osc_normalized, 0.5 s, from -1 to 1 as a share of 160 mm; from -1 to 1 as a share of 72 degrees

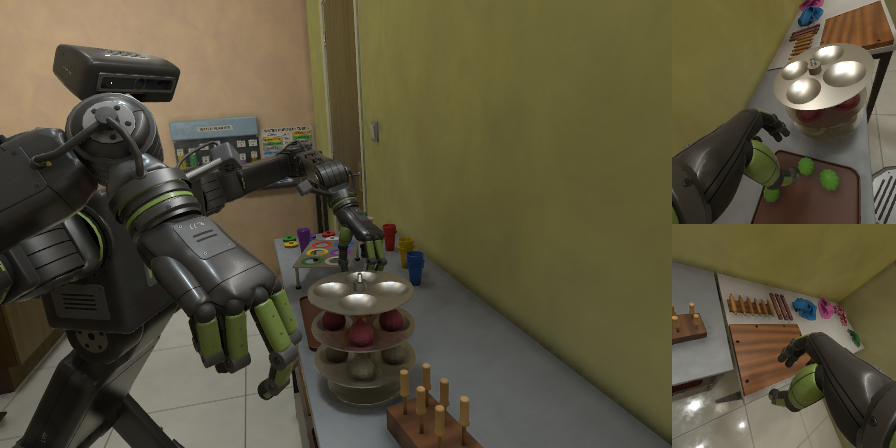R 421 -363 272, 0 1 -100, 94 -34 0, 43, tips 15 17 125, 24 76 125, 6 76 125, -10 40 66, -22 39 59. L 418 151 155, -10 -18 -98, -88 48 0, 50, tips 15 -14 124, 24 -79 125, 6 -79 126, -10 -40 66, -22 -39 59. Base. Camera 582 -655 479, -24 94 -25, 97 23 -7

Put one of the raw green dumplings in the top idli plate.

[0.000, 0.000, 0.000, 0.000, 0.000, 0.000, 0.09, 0.000, 0.000, 0.000, 0.000, 0.000, 0.000, 0.000, 0.000, 0.000, 0.000, 0.000, 0.000, 0.000, 0.000, 0.000, -0.003, -0.002, -0.421, -0.004, 0.002, -0.010, -0.03, 0.000, 0.000, 0.000, 0.000, 0.000, 0.000, 0.000, 0.000, 0.000, 0.000, 0.000, 0.000, 0.000, 0.000, 0.000, 0.000, 0.000, 0.000]
